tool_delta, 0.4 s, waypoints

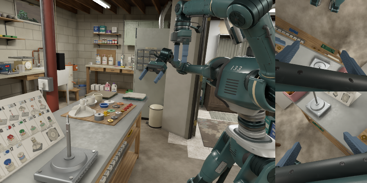R 68 155 996, -52 71 -48, -68 0 74, 110. L 189 28 797, 2 100 0, 8 0 -100, 106. Base. Camera 507, 1 22 97, 100 -5 0

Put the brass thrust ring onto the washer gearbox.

R500500500500500500500 L488486532505519441462
